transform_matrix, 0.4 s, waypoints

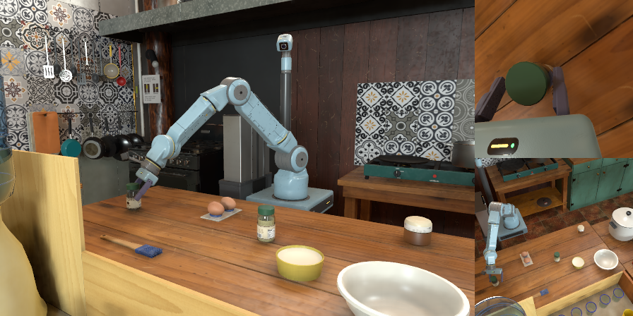R -243 -612 58, -28 -60 -75, -91 42 0, 72. Camera 686 -1348 347, -55 82 -15, 83 56 -1
matrix: -0.310 -0.909 -0.279 -0.243 -0.683 0.417 -0.600 -0.612 0.661 0.005 -0.750 0.058; gripper: 0.072

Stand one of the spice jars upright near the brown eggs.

matrix: -0.310 -0.909 -0.278 -0.243 -0.682 0.416 -0.601 -0.594 0.662 0.003 -0.750 0.085
